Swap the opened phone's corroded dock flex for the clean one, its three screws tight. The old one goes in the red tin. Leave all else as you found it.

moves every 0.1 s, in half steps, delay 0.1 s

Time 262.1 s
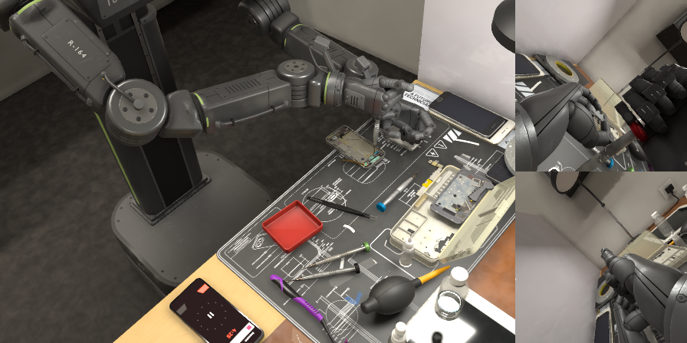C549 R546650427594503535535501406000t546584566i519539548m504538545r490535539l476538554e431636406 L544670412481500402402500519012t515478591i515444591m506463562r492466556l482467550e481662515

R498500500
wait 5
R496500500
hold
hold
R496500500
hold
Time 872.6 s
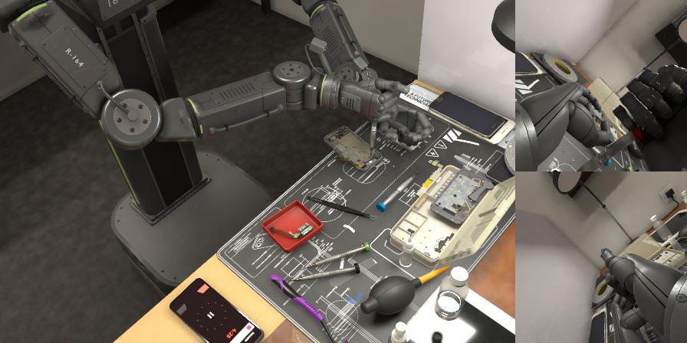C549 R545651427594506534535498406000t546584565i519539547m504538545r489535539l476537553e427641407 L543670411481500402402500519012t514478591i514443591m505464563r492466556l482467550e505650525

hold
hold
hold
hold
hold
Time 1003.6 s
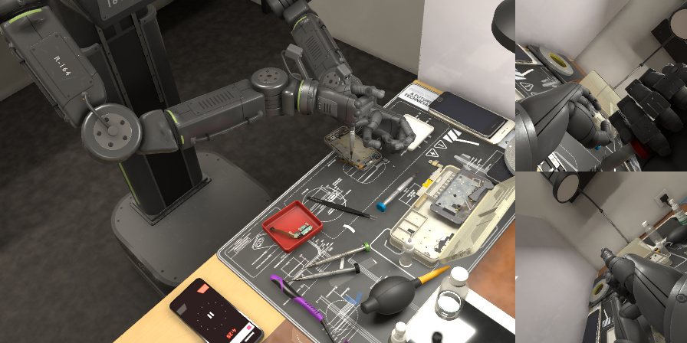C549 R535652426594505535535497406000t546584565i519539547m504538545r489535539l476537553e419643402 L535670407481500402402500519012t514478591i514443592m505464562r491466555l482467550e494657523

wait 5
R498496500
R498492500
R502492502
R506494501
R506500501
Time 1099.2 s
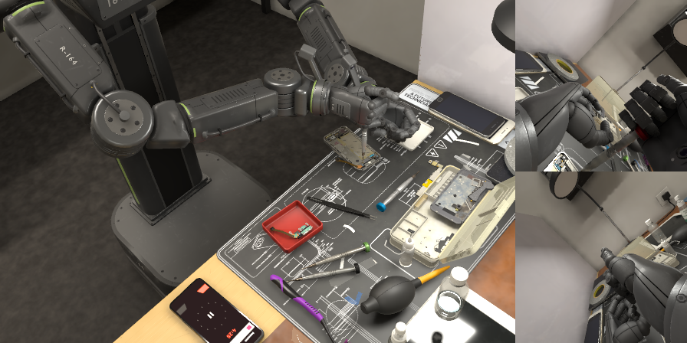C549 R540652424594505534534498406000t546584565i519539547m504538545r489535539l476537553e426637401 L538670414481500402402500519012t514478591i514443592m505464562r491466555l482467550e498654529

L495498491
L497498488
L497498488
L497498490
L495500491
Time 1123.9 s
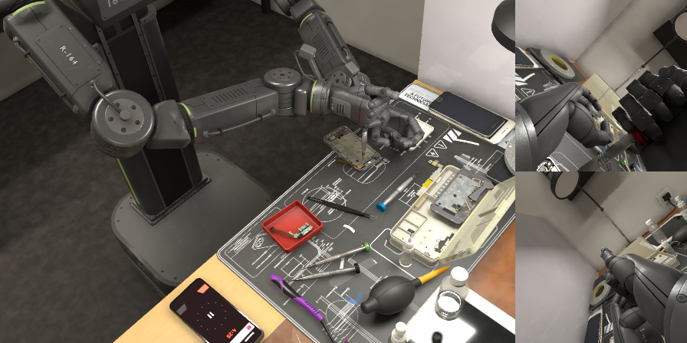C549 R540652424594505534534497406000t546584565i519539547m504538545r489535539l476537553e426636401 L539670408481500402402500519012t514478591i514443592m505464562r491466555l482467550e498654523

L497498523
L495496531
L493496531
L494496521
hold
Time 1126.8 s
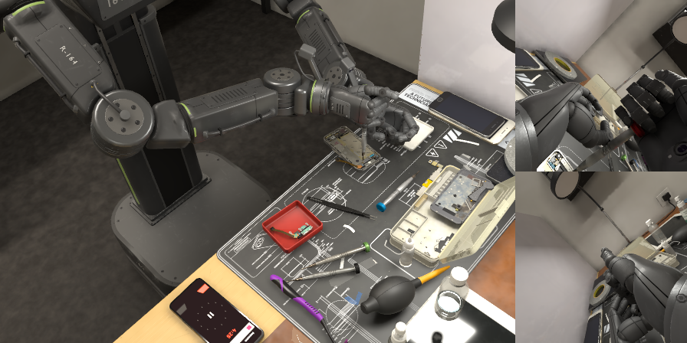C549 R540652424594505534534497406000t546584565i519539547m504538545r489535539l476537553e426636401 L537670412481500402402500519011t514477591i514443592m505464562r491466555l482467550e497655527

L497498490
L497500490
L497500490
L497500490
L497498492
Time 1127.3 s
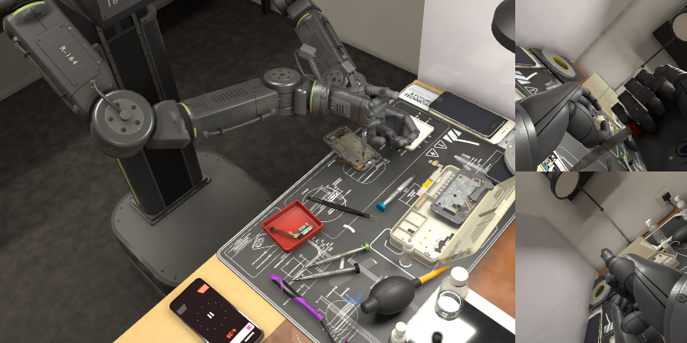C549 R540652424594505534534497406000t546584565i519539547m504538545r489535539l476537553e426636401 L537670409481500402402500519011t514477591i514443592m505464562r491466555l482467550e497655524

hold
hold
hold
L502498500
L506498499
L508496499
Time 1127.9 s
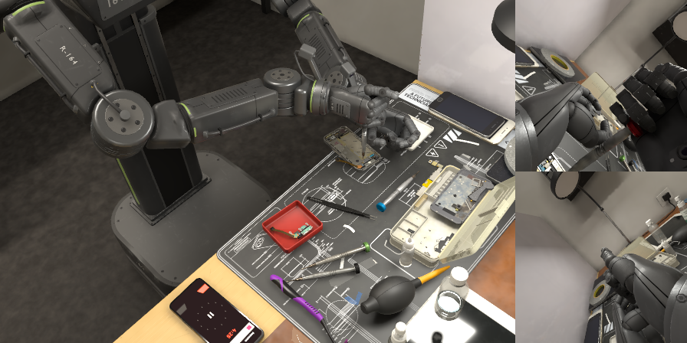C549 R540652424594505534534497406000t546584565i519539547m504538545r489535539l476537553e426636401 L537670409481500402402500519011t514477591i514443592m505464562r491466555l482467550e497655523

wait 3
L498498500
hold
hold
L498498500
hold
hold
L497498510
L497498523
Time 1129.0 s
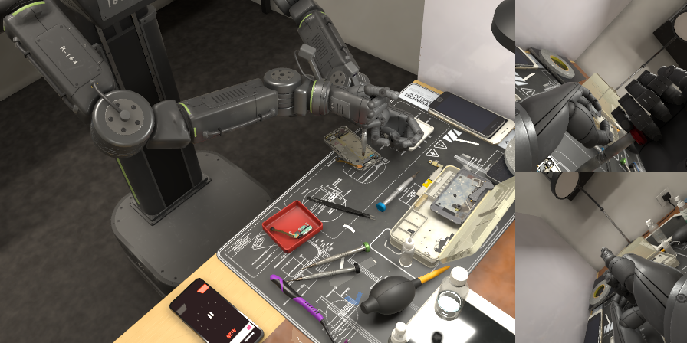C549 R540652424594505534534497406000t546584565i519539547m504538545r489535539l476537553e426636401 L538670409481500402402500519011t514477591i514443592m505464562r491466555l482467550e498655523

L497498530
L496496533e509490529
L493496523
L489498513
L490498501
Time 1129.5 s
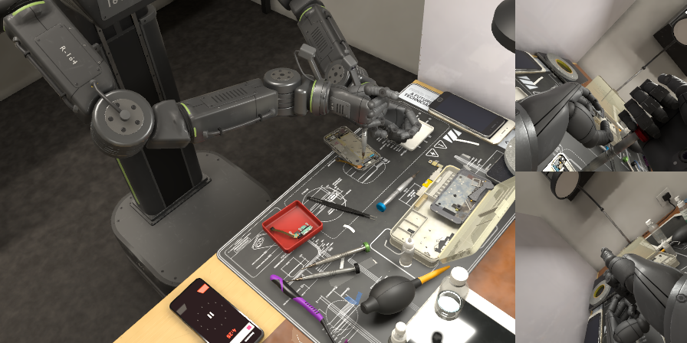C549 R540652424594505534534497406000t546584565i519539547m504538545r489535539l476537553e426636401 L538670414481500402402500519011t514477591i514443592m505464562r491466555l482467550e498654528

L493498495
L495498491
L497498488
Lt500501500
hold
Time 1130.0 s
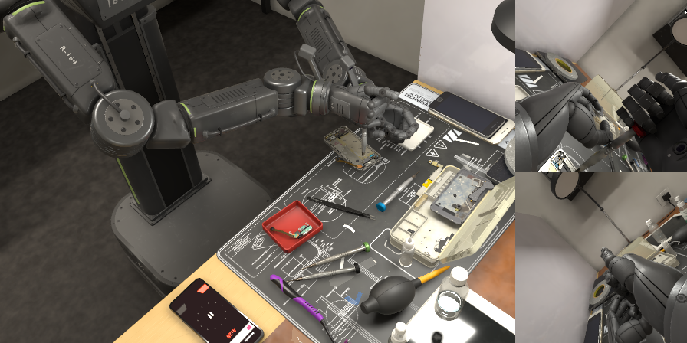C549 R540652424594505534534497406000t546584565i519539547m504538545r489535539l476537553e426636401 L537670413481500402402500519011t514477591i514443592m505464562r491466555l482467550e498654528

hold
hold
hold
hold
hold
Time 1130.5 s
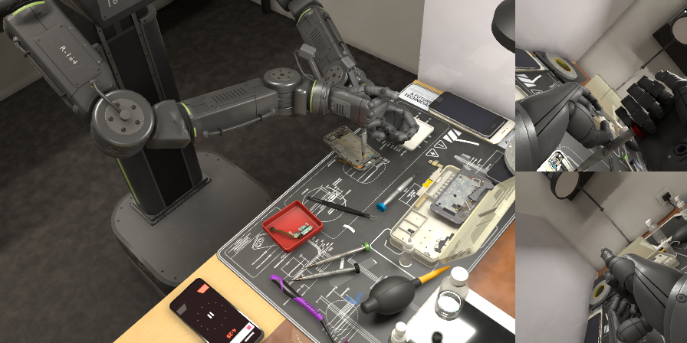C549 R540652424594505534534497406000t546584565i519539547m504538545r489535539l476537553e426636401 L537670413481500402402500519011t514478591i514443592m505464562r491466555l482467550e498654527

hold
hold
Lt501501500
hold
hold
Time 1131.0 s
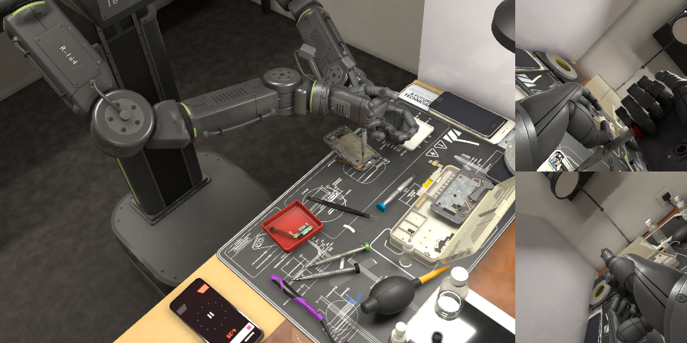C549 R540652424594505534534497406000t546584565i519539547m504538545r489535539l476537553e426636401 L537670413481500402402500519011t514477591i514443592m505464562r491466555l482467550e498654527

Lt500502500
hold
hold
L496498496
L495500493
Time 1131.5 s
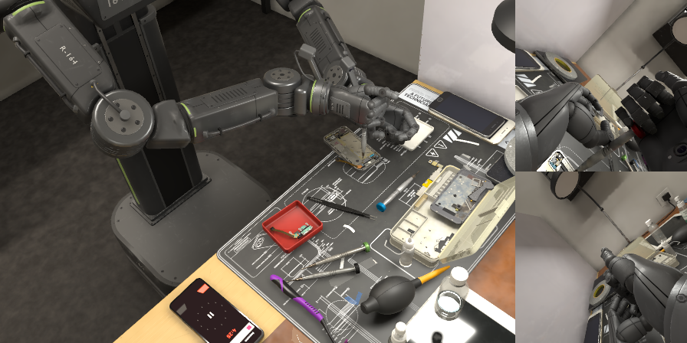C549 R540652424594505534534497406000t546584565i519539547m504538545r489535539l476537553e426636401 L537670413481500402402500519012t515478590i514443592m505464562r491466555l482467550e498654527

L495500491
L495500491
Lt499502500
hold
hold
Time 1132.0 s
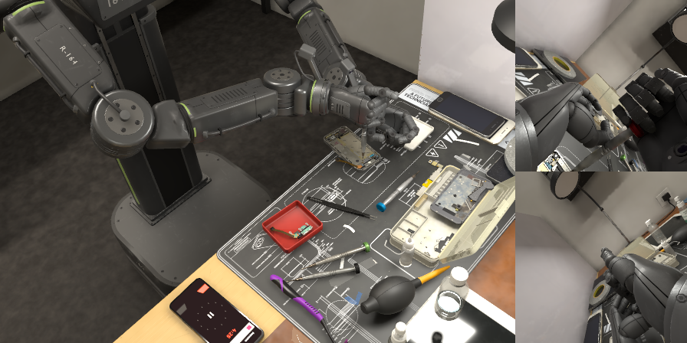C549 R540652424594506534534497406000t546584565i519539547m504538545r489535539l476537553e426636401 L537670411481500402402500519012t515478590i514443592m505464562r491466555l482467550e498654526

hold
L498498500
hold
hold
hold
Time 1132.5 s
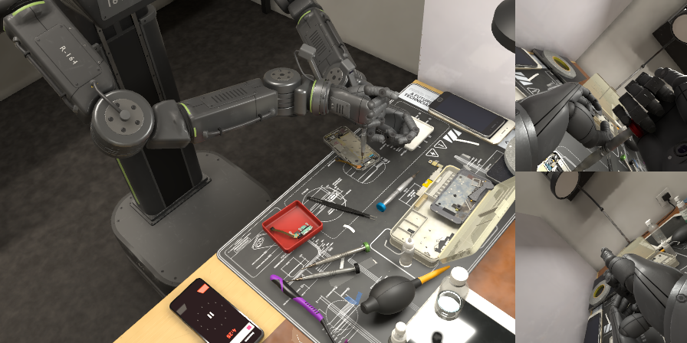C549 R540652424594505534534497406000t546584565i519539547m504538545r489535539l476537553e426636401 L537670411481500402402500519012t514478590i514443592m505464562r491466555l482467550e497655526

hold
Lt499501501
hold
Lt500500501
hold
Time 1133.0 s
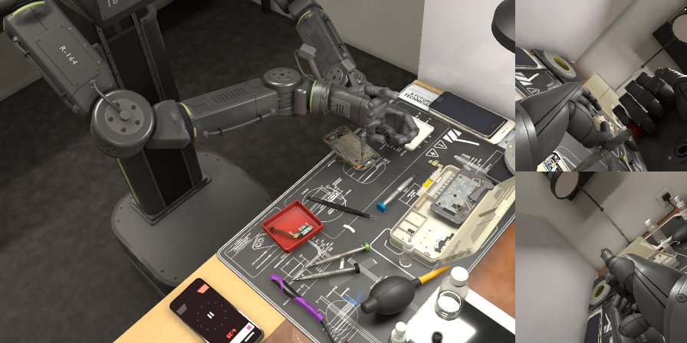C549 R540652424594505534534497406000t546584565i519539547m504538545r489535539l476537553e426636401 L537670411481500402402500519013t514479591i514443592m505464562r491466555l482467550e497655526

hold
hold
L498498496t500500499
L497498492
L497498490
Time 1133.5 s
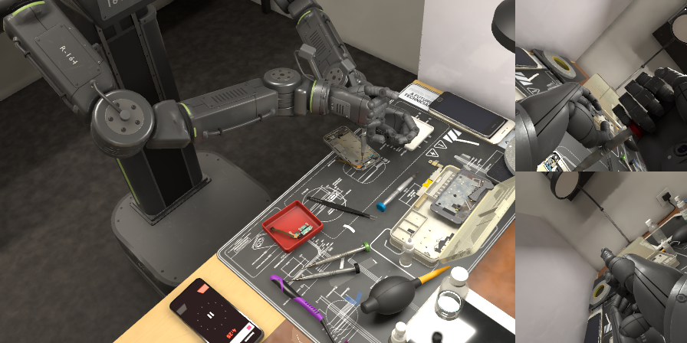C549 R540652424594505534534497406000t546584565i519539547m504538545r489535539l476537553e426636401 L537670411481500402402500519012t514478591i514443592m505464562r491466555l482467550e497655526

L495498491
L495498493
hold
hold
Lt501500501
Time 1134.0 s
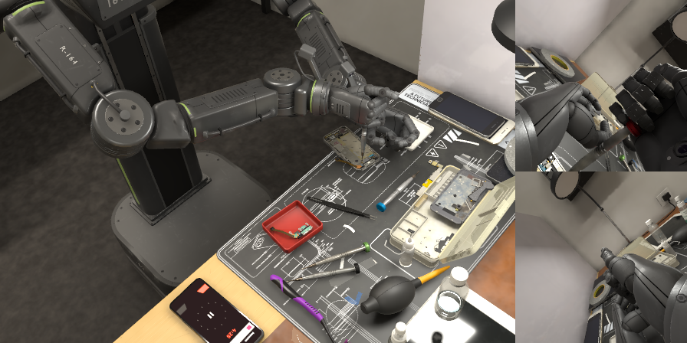C549 R540652424594505534534497406000t546584565i519539547m504538545r489535539l476537553e426636401 L537670409481500402402500519012t514478590i514443592m505464562r491466555l482467550e497655524

hold
hold
hold
Lt500501500
hold
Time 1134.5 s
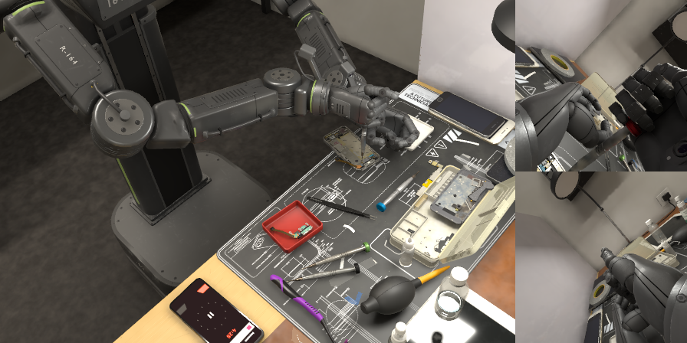C549 R540652424594505534534497406000t546584565i519539547m504538545r489535539l476537553e426636401 L537670409481500402402500519011t515478591i514443592m505464562r491466555l482467550e497655524

hold
hold
hold
hold
hold
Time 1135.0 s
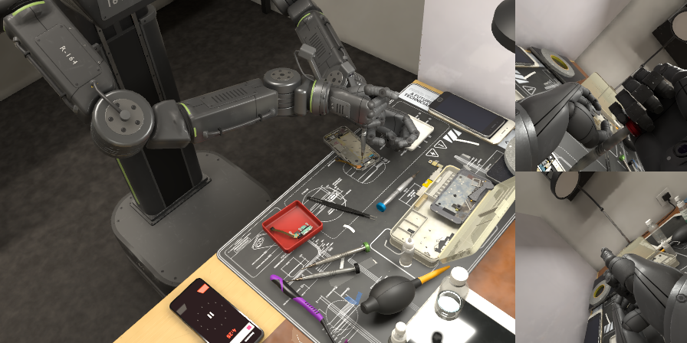C549 R540652424594505534534497406000t546584565i519539547m504538545r489535539l476537553e426636401 L537670409481500402402500519012t515478591i514443592m505464562r491466555l482467550e497655524

Lt499501499
hold
hold
hold
hold
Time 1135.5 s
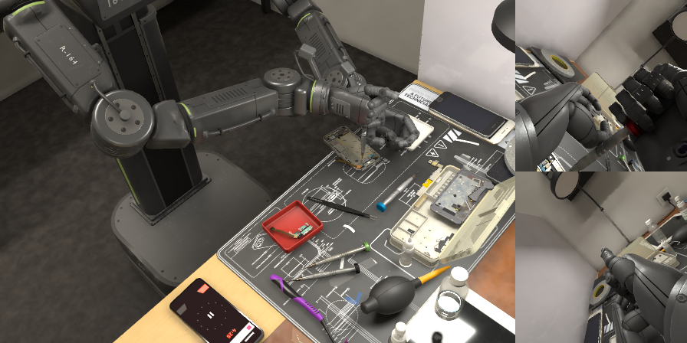C549 R540652424594505534534497406000t546584565i519539547m504538545r489535539l476537553e426636401 L537670409481500402402500519012t514478590i514443592m505464562r491466555l482467550e497655524

hold
hold
Lt500501501
hold
hold
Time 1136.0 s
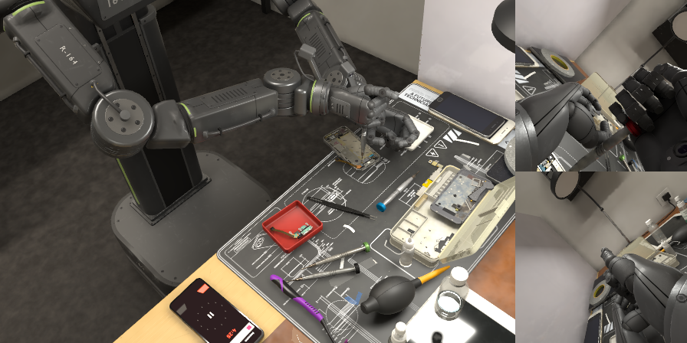C549 R540652424594505534534497406000t546584565i519539547m504538545r489535539l476537553e426636401 L537670409481500402402500519012t514478590i514443592m505464562r491466555l482467550e497655524

hold
hold
hold
hold
Lt501500500
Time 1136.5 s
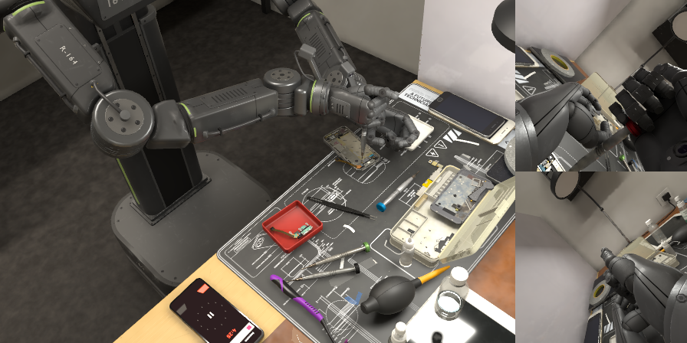C549 R540652424594505534534497406000t546584565i519539547m504538545r489535539l476537553e426636401 L537670409481500402402500519012t514478591i514443592m505464562r491466555l482467550e497655524

hold
hold
hold
hold
Lt500501500
hold
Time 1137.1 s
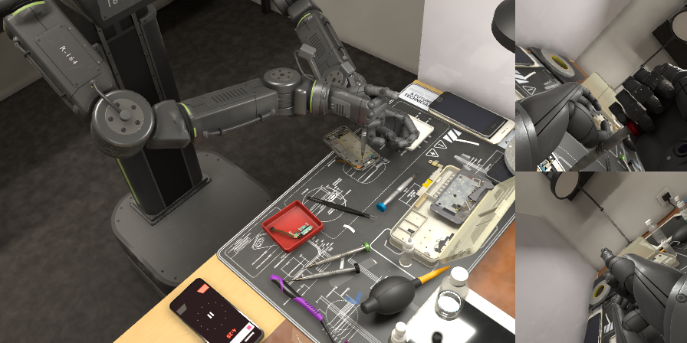C549 R540652424594505534534497406000t546584565i519539547m504538545r489535539l476537553e426636401 L537670409481500402402500519012t515478591i514443592m505464562r491466555l482467550e497655524

hold
hold
Lt499501500
hold
hold
hold
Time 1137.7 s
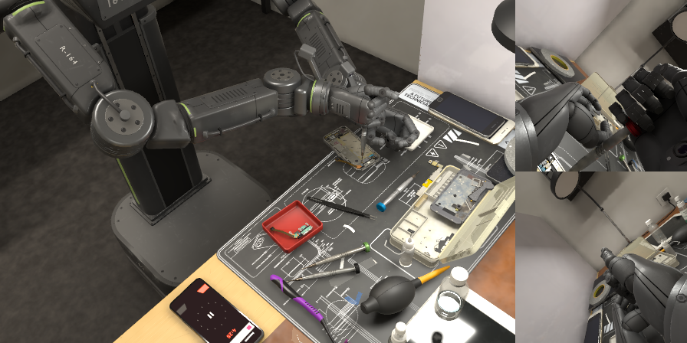C549 R540652424594505534534497406000t546584565i519539547m504538545r489535539l476537553e426636401 L537670409481500402402500519012t514478590i514443592m505464562r491466555l482467550e497655524

hold
hold
L502498500
L506498499
L508498499
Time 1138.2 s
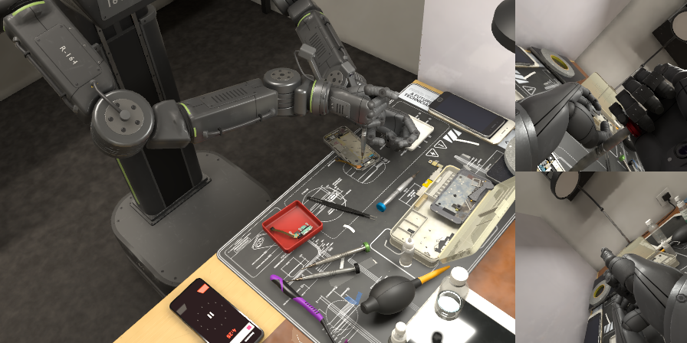C549 R540652424594505534534497406000t546584565i519539547m504538545r489535539l476537553e426636401 L537670409481500402402500519012t514479590i514443592m505464562r491466555l482467550e498655524

L506498499t500499500
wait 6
L498498500
hold
hold
hold
hold
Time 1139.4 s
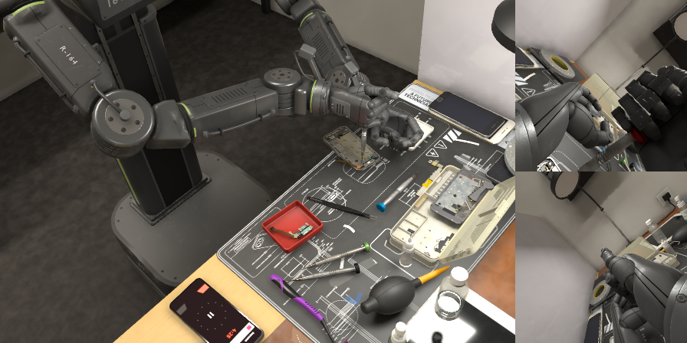C549 R540652424594505534534497406000t546584565i519539547m504538545r489535539l476537553e426636401 L538670409481500402402500519012t514478590i514443592m505464562r491466555l482467550e499654523

L497498510
R496500500 L497498523
L497498530
L495496531
R496498500 L496496521
hold
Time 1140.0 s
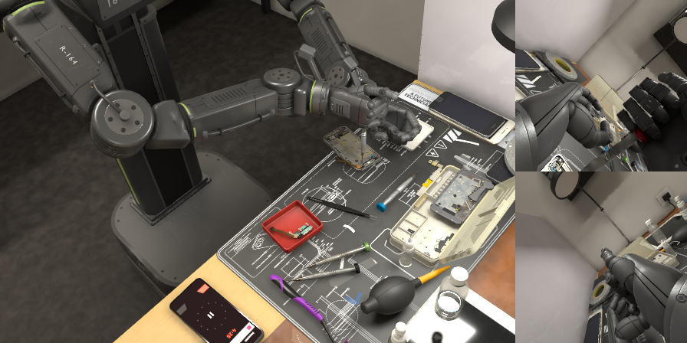C549 R540652425594505534534497406000t546584565i519539547m504538545r489535539l476537553e426636401 L538670413481500402402500519012t514478590i514443592m505464562r491466555l482467550e499654527

hold
hold
hold
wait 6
L494498503
R498500500 L492498503
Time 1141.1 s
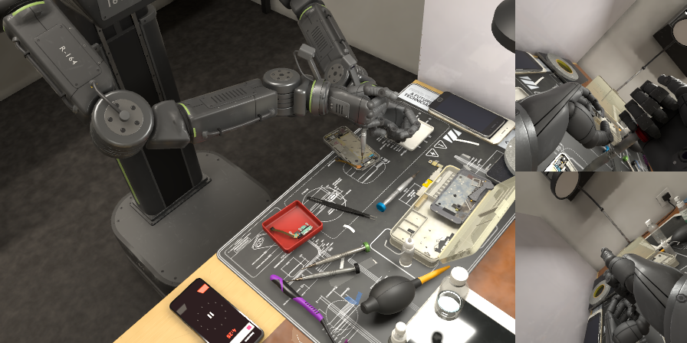C549 R540652424594505534534497406000t546584565i519539547m504538545r489535539l476537553e426636400 L538670414481500402402500519012t514478590i514443592m505464562r491466555l482467550e499653529

L492498499
L493498495
L495498493
L497498490
L497498490
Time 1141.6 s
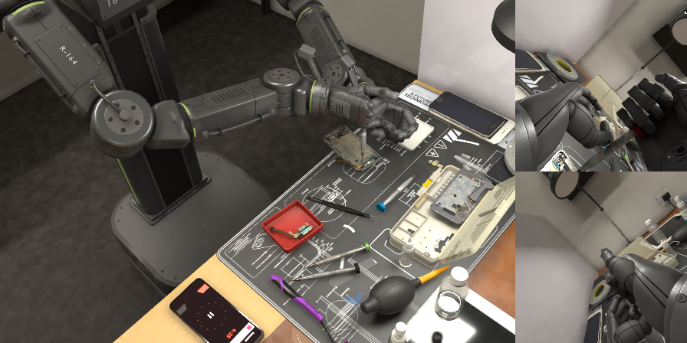C549 R540652425594506534534497406000t546584565i519539547m504538545r489535539l476537553e426636401 L537670414481500402402500519012t514478590i514443592m505464562r491466555l482467550e498654528

L497500490
L497500490
L497500490
L495498493
L495498493
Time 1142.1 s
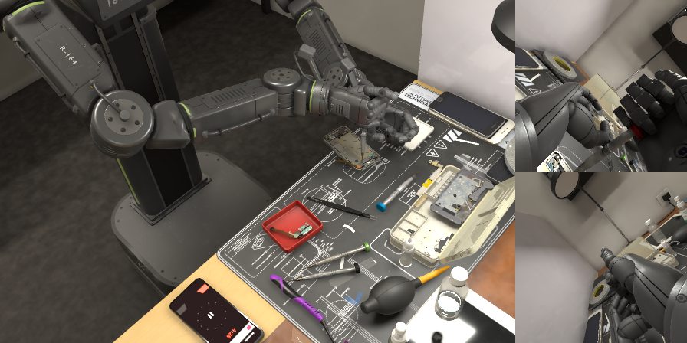C549 R540652424594506534534497406000t546584565i519539547m504538545r489535539l476537553e426636401 L537670411481500402402500519012t514478590i514443592m505464562r491466555l482467550e498654526

L497498492
L497500490
L497500490
L497498490
hold
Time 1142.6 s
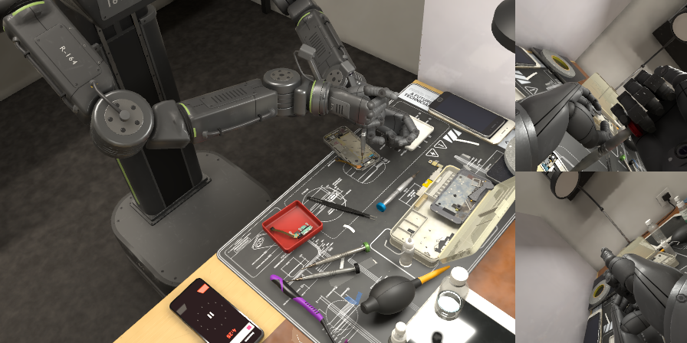C549 R540652424594506534534497406000t546584565i519539547m504538545r489535539l476537553e426636401 L537670410481500402402500519012t514478590i514443592m505464562r491466555l482467550e497655525

hold
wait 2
L502498500
L506498499
L508498499
hold
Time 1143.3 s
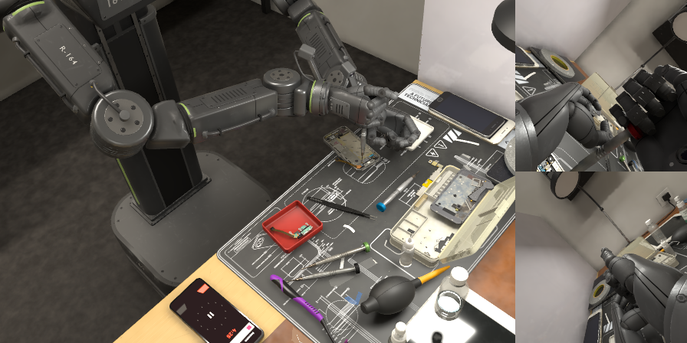C549 R540652424594506534534497406000t546584565i519539547m504538545r489535539l476537553e426636401 L537670409481500402402500519012t514478590i514443592m505464562r491466555l482467550e497655524

L502498500
hold
hold
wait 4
L502498520
L505496540
